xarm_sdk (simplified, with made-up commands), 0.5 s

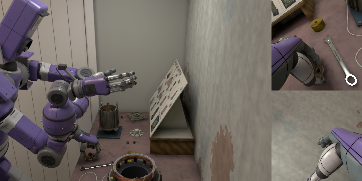R 545 -237 489, 83 53 17, 52 -85 10, 96, tips 15 -12 123, 21 106 124, 4 106 125, -13 107 122. L 395 -31 19, 0 0 -100, -96 -28 0, 24, tips 15 -25 125, 24 -63 125, 7 -64 126, -10 -41 57. Base. Camera 525 -1099 747, 7 93 -35, 100 -8 0
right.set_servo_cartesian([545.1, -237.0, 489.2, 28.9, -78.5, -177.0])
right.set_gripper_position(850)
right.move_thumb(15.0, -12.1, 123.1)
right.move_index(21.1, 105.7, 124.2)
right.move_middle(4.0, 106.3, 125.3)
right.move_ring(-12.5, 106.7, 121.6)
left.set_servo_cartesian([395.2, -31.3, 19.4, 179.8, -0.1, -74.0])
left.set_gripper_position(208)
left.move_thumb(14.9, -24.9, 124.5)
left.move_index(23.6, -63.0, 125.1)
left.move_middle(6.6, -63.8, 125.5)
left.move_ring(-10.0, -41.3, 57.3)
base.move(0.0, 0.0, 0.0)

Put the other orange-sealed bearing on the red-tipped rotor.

right.set_servo_cartesian([544.8, -237.4, 489.1, 29.3, -78.3, -177.5])
right.move_thumb(14.9, -12.0, 123.1)
left.set_servo_cartesian([403.2, -5.8, 98.1, 180.0, -0.2, -68.8])
left.set_gripper_position(80)
left.move_thumb(15.9, -37.9, 121.5)
left.move_index(22.9, -57.6, 124.2)
left.move_middle(6.3, -58.5, 123.2)
left.move_ring(-10.0, -43.0, 55.8)
